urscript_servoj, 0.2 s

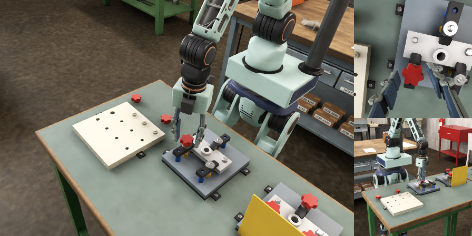R joints -3 26 3 118 -3 36 161, 449 43 965, 0 0 -100, -45 89 0, 53. Torso joints 424. Base. Camera 907 434 1543, -55 -53 -65, -73 68 7
servoj([-0.0519, 0.4524, 0.0596, 2.0584, -0.0452, 0.6340, 2.8183])
rq_move(156)
set_torso([0.424])
set_base([0.000, 0.000, 0.0000])

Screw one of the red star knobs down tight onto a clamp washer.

servoj([0.0070, 0.4547, 0.1289, 2.0587, -0.0975, 0.6354, 2.5505])
